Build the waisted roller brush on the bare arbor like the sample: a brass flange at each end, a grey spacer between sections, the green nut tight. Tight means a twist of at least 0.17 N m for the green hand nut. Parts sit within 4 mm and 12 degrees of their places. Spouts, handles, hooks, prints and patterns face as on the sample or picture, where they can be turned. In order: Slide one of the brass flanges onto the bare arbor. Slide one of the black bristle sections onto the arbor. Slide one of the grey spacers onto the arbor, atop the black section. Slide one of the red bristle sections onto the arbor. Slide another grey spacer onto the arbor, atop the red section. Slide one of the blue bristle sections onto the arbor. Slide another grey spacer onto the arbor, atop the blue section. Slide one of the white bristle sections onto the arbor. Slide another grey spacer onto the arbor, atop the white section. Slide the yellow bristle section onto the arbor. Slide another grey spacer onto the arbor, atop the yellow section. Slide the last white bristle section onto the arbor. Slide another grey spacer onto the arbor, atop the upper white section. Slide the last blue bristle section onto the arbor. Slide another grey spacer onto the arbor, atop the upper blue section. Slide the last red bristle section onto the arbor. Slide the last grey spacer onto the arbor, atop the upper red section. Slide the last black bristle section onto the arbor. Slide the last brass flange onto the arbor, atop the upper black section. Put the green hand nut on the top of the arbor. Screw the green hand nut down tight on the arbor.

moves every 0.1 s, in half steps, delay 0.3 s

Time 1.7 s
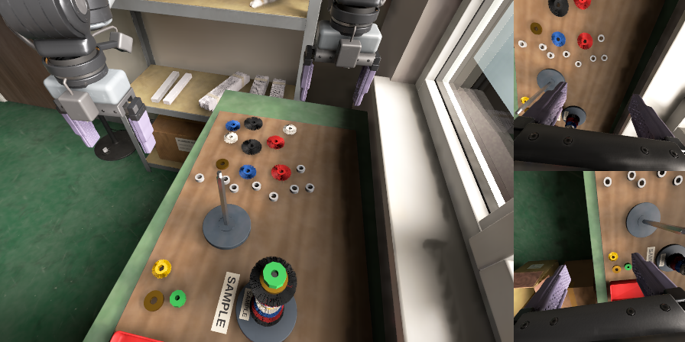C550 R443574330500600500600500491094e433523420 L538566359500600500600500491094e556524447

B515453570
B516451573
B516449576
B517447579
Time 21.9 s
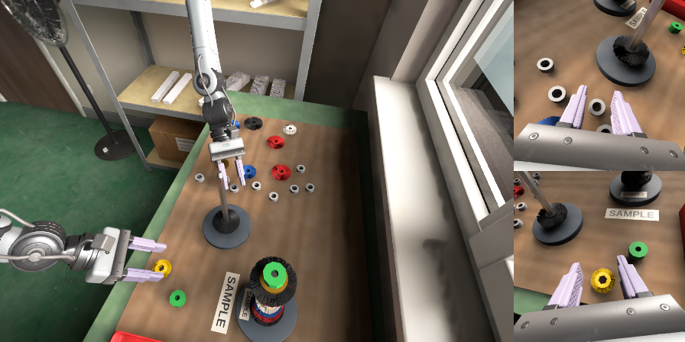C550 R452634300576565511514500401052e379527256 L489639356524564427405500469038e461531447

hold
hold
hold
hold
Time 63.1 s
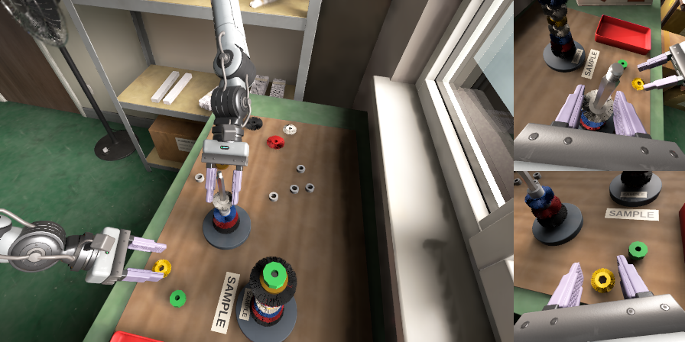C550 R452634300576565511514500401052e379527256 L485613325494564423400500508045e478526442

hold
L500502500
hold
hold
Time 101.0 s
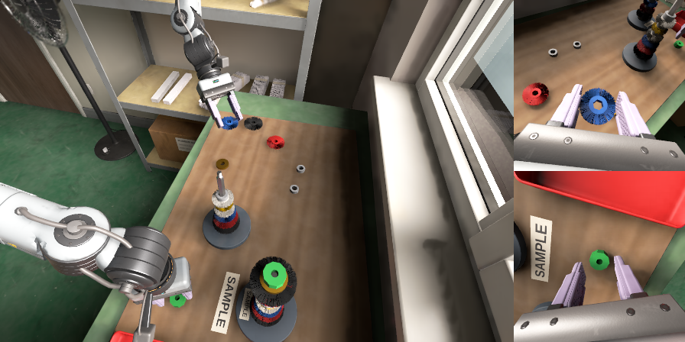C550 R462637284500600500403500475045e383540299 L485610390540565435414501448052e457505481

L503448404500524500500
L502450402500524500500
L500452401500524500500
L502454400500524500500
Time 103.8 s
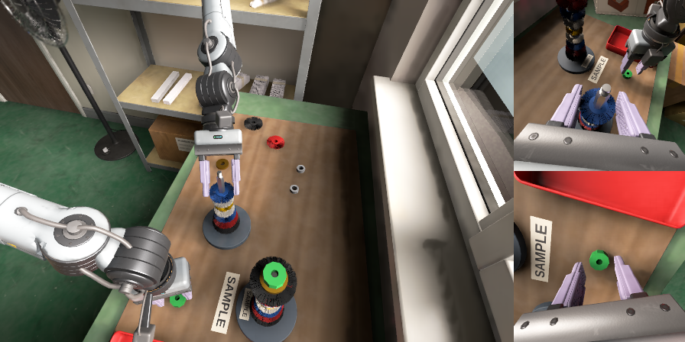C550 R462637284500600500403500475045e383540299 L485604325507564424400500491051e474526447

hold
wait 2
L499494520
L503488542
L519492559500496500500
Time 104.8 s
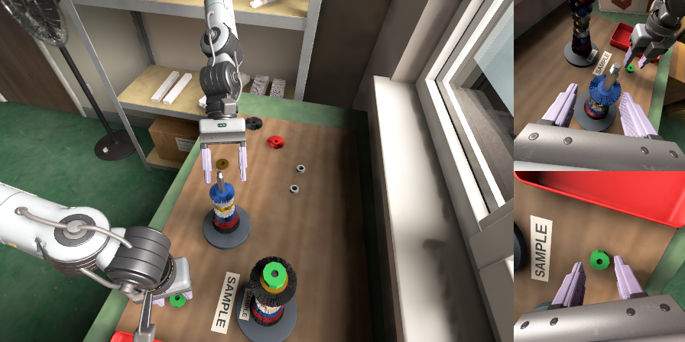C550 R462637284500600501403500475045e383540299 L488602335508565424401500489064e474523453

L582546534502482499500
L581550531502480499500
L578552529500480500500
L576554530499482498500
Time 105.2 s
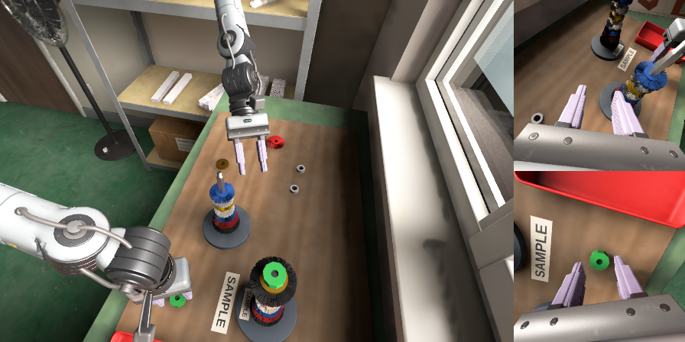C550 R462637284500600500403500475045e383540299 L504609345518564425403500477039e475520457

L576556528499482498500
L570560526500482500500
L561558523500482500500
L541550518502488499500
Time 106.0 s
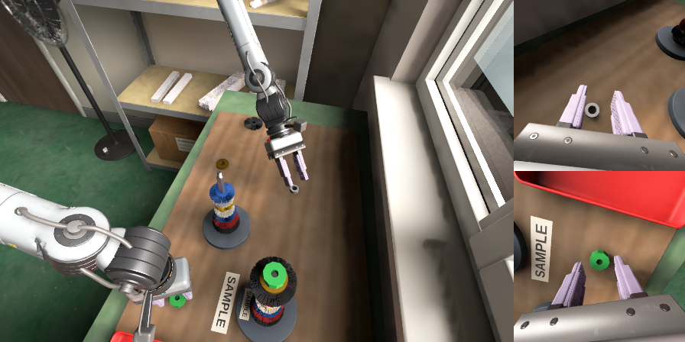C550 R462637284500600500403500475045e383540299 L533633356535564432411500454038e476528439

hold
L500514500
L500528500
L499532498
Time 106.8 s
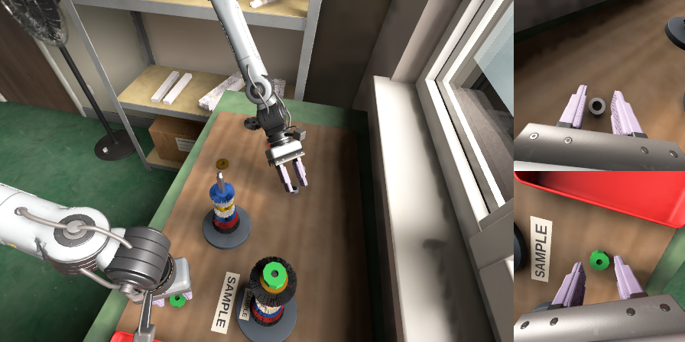C550 R462637284500600500403500475045e383540299 L533640356536564432412500453038e475531431

hold
hold
hold
hold
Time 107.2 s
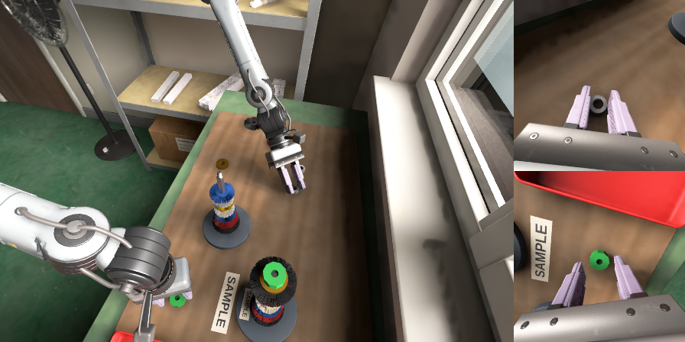C550 R462637284500600500403500475045e383540299 L534642356536564432412500453024e475532426

hold
L497480499
L491458495
L479436491e488484578
L467422481
L457418472
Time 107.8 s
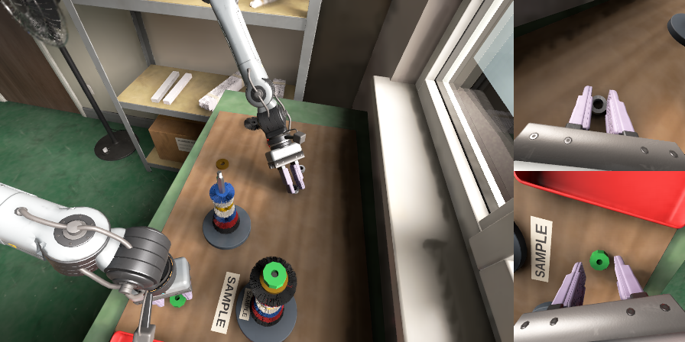C550 R462637284500600500403500475045e383540299 L533640356536564432412500453024e476531429

L453418467
L450420466
L447424465
L445426464
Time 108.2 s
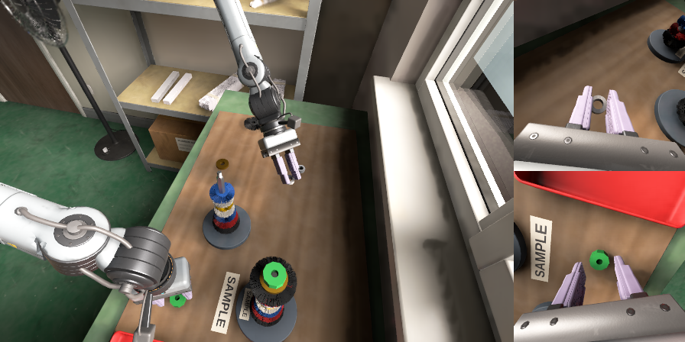C550 R462637284500600501403500475045e383540299 L527625352536565433412500453024e473527446

L445426464
L444428462
L442430463
L440432461
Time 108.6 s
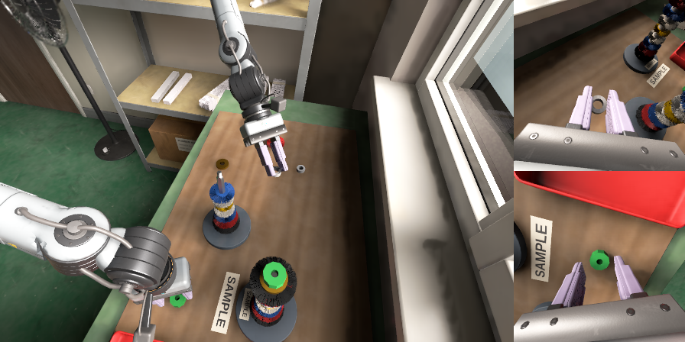C550 R462637284500600501403500475045e383540299 L515608345536565433412500453024e471523454

L439434460
L436442458
L436454458
L447478465
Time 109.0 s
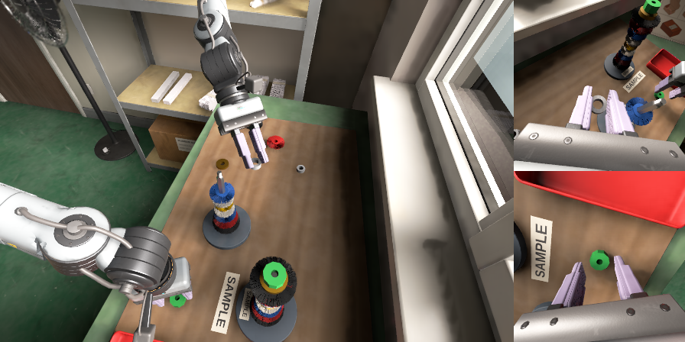C550 R462637284500600500403500475045e383540299 L502592337536565432412500453024e468523457

L461496472
L478502487
L492502497
hold
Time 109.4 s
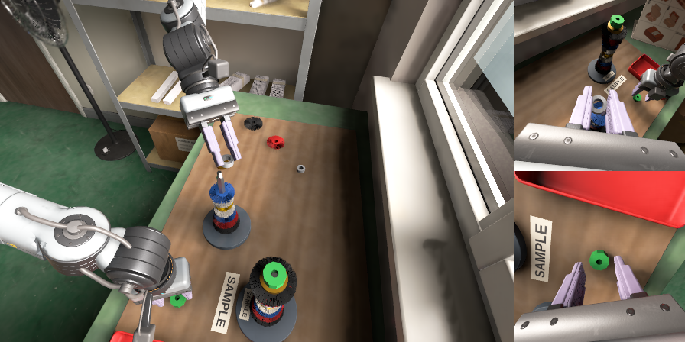C550 R462637284500600500403500475045e383540299 L489582328536565432412500453024e464527453

hold
L503506497
L504514494
L502518495
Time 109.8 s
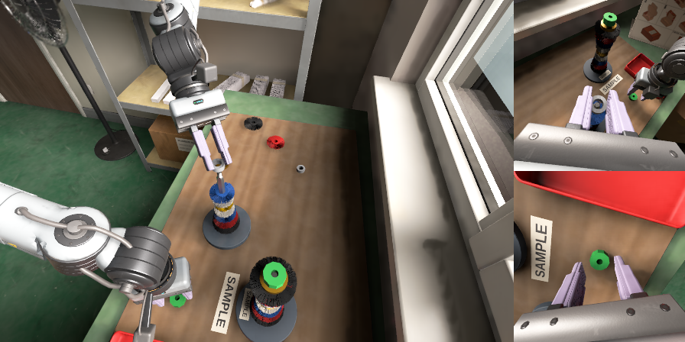C550 R462637284500600500403500475045e383540299 L486583327536564432412500453024e462528452

L499522498
L498524501
L500528500
L500534500e488508492
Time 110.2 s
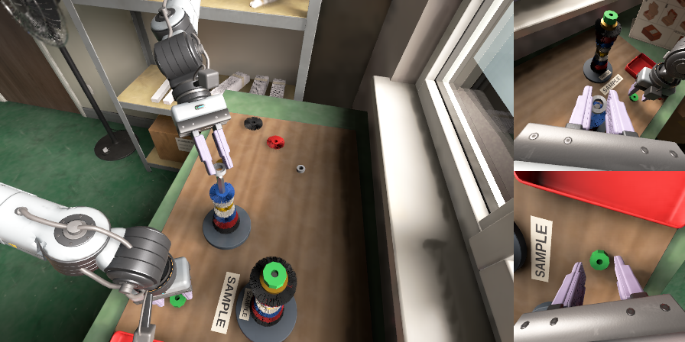C550 R462637284500600500403500475045e383540299 L487585326536564432412500453024e462529450

L500542500
L500546500
L500544500499500498514
L500530500
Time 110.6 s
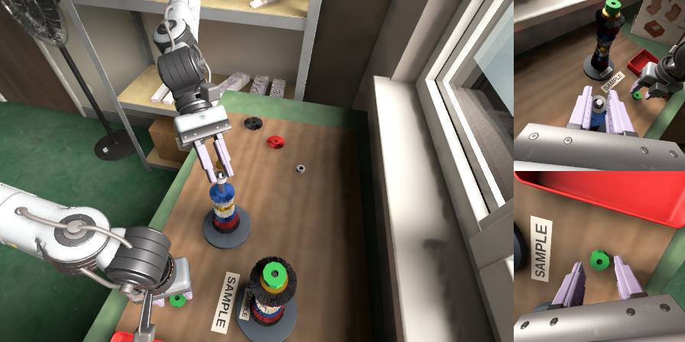C550 R462637284500600500403500475045e383540299 L487592326536564432412500453024e461530449

L501516502
hold
hold
hold
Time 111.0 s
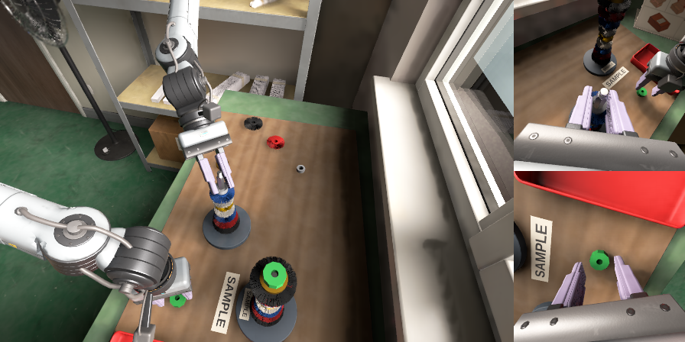C550 R462637284500600500403500475045e383540299 L486600326536564432412500453024e459532446

hold
hold
L492494518
L486490542501500502535
L493494569
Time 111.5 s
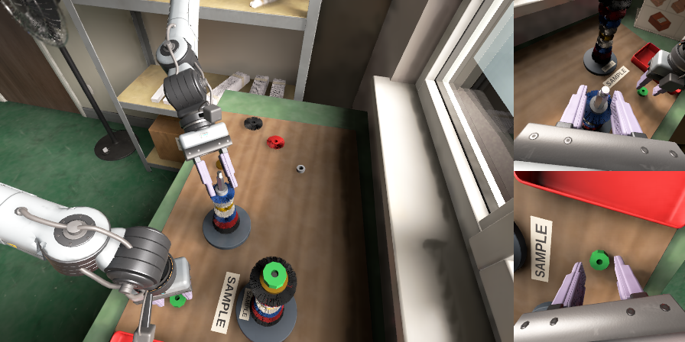C550 R462637284500600500403500475045e383540299 L487601326536564432412500453038e459532446

L508500585500498500500
L525510591499496498500
L537522589500494500500
L546530585500494500500
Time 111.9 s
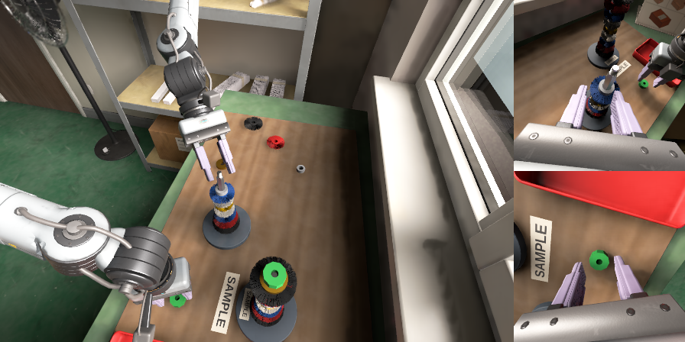C550 R462637284500600500403500475045e383540299 L485600337536565433412500453038e459528454

L548534584500494500500
L547536582500494500500
L547538582500494500500
L547538581500494500500
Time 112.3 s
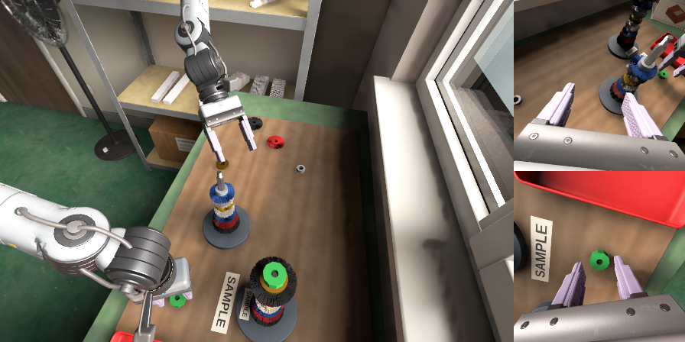C550 R462637284500600500403500475045e383540299 L494605356539564434414500449073e461520465

L547540582500492500500
L549542580500492500500
L546544579500494500500
L546544579500494500500
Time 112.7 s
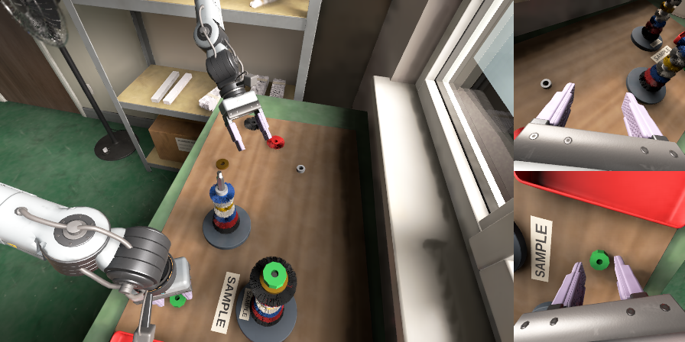C550 R462637284500600500403500475045e383540299 L504613374542564436416500445073e463514470

L546546579502494499500
L544548573502494499500
L537550567500494500500
L524546551
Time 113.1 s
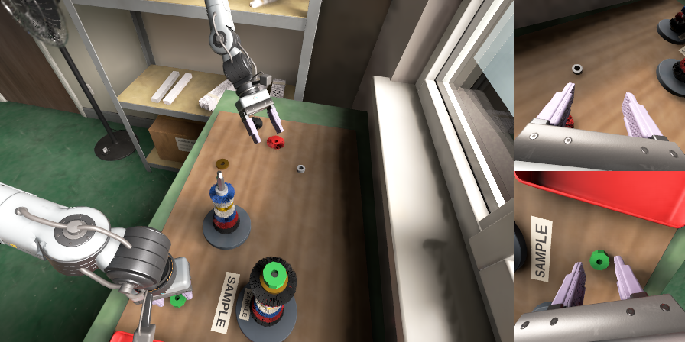C550 R462637284500600500403500475045e383540299 L515623392545564438419500441073e464514471

L513536534
L506520515
hold
hold
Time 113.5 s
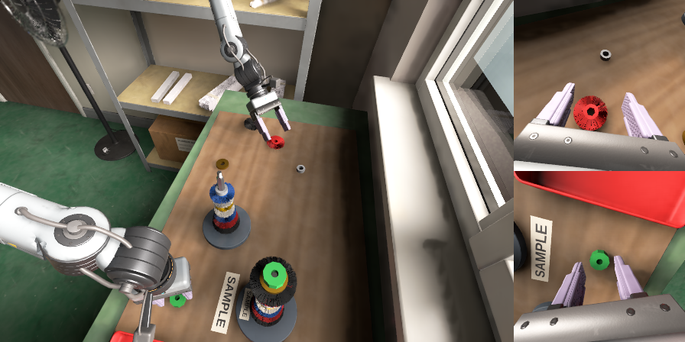C550 R462637284500600500403500475045e383540299 L522633405547564439421500439073e464518467

L500500500
L500504500
L500514500
L499526498
L499532498
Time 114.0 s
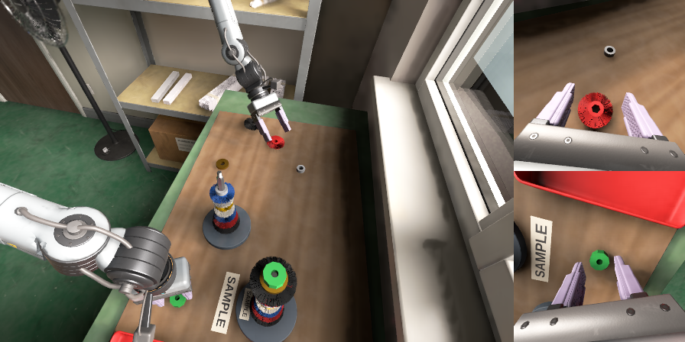C550 R462637284500600500403500475045e383540299 L522635406547564439421500439073e464519465

L499530498500500500478
L500520500
L501510502
hold
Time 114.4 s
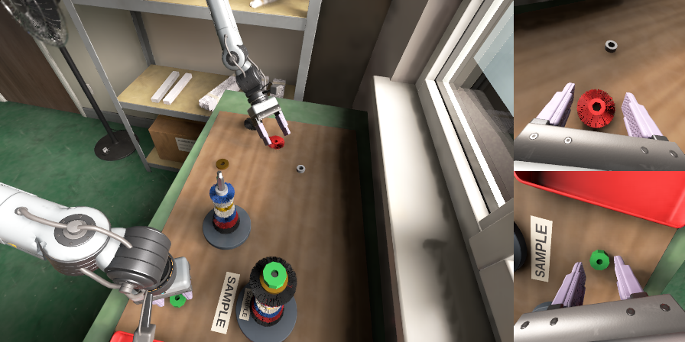C550 R462637284500600500403500475045e383540299 L522639406547564439421500439073e464523460

L500500500
hold
hold
hold
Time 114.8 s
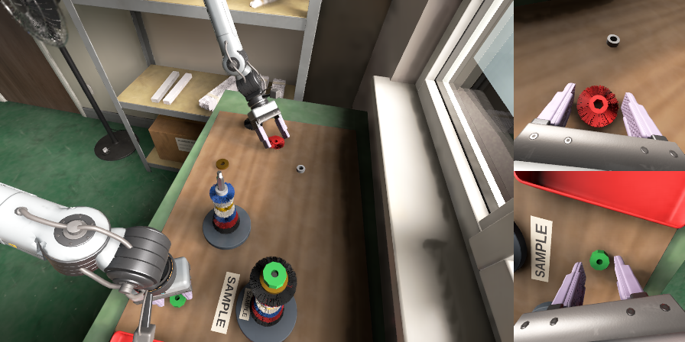C550 R462637284500600500403500475045e383540299 L522642406547564439421500439064e463525457

hold
L497476493500500500490
L493452481
L484434465502508499500
L475424443500516500500
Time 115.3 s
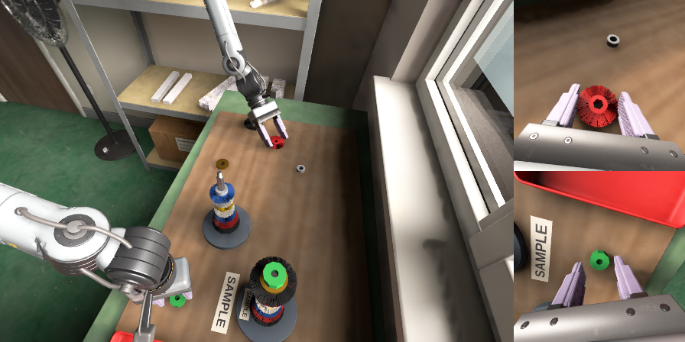C550 R462637284500600500403500475045e383540299 L522642406547564439421500439058e463525457

L470422428498522501500
L466426423498524501500
L464430420500524500500
L463432418500526500500
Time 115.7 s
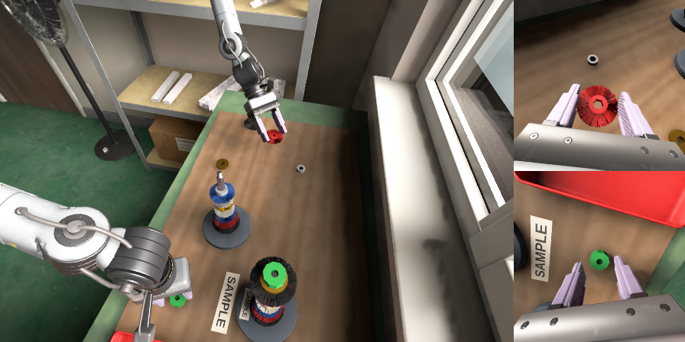C550 R462637284500600500403500475045e383540299 L518627396542565437417500445058e465516468

L463436416498526501500
L463436416498524501500
L461438417500524500500
L461440417500526500500
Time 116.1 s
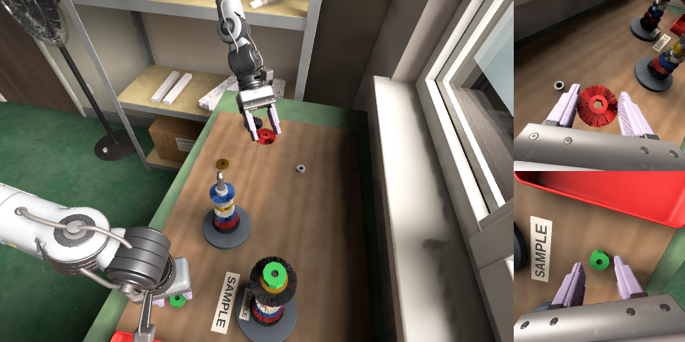C550 R462637284500600500403500475045e383540299 L510611378529565430408500462058e471508473

L462442414498524501500
L462442414500524500500
L461444412500524500500
L460448410498524501500
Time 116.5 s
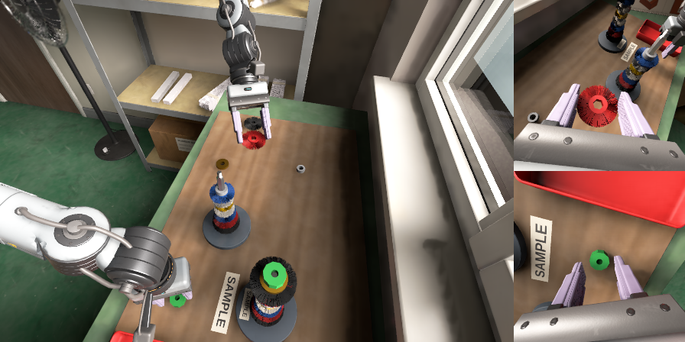C550 R462637284500600500403500475045e383540299 L501598360516565425402500479058e475507471

L458454409498522501500
L459464413500518500500
L467482427500512500500
L477498447
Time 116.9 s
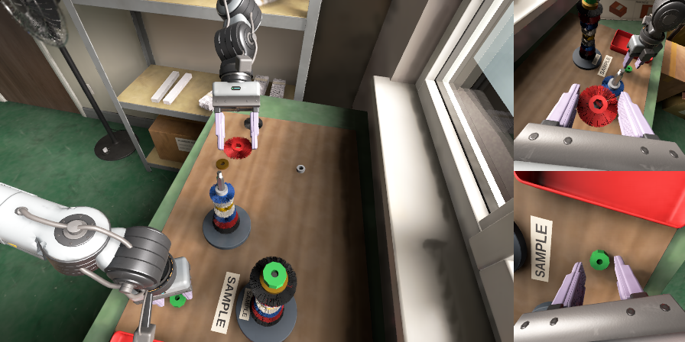C550 R462637284500600500403500475045e383540299 L492586341503564423400500497058e481510464

L488502475
L497500493
hold
hold
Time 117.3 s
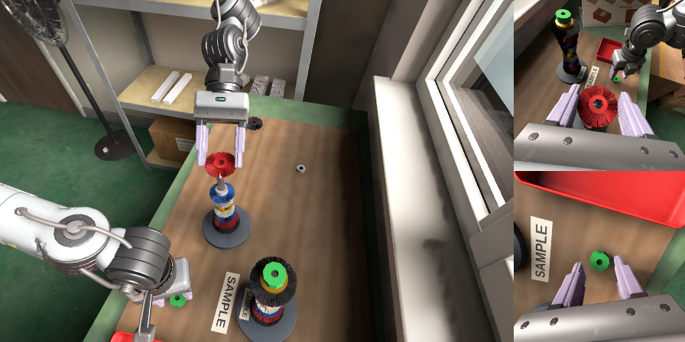C550 R462637284500600500403500475045e383540299 L485583326497564423400500504058e484516453

L499506496
L498514494
L498520494
L499522498
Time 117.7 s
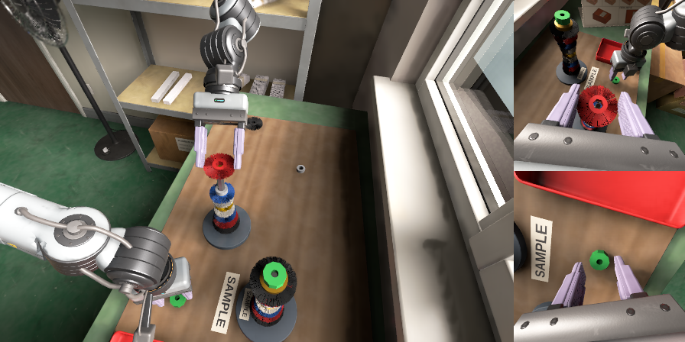C550 R462637284500600500403500475045e383540299 L486583326497564423400500504058e484517453

L501524502
L500526500
L500530500
L500532500
